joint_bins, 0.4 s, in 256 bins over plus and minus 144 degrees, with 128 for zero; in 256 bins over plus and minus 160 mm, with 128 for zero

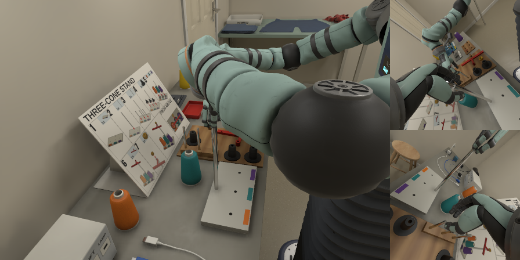R joints 52 32 -39 88 97 -84 -5, 505 -50 146, 0 1 -100, 24 97 1, 20, tips 12 23 104, 20 55 105, 6 56 105. L joints 83 65 -74 107 124 -59 -8, 457 112 257, -1 1 -100, -22 98 1, 15, tips 12 -25 104, 20 -53 105, 5 -54 105. Torso joints 302. Base. Camera 325 627 587, 28 -78 -55, -95 -29 -7

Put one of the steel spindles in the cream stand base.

128 128 128 128 128 128 128 62 128 128 128 128 128 128 128 128 128 136 129 119 141 94 124 196 52 128 128 128 128 127 129 128 128 128 128 128 128 128
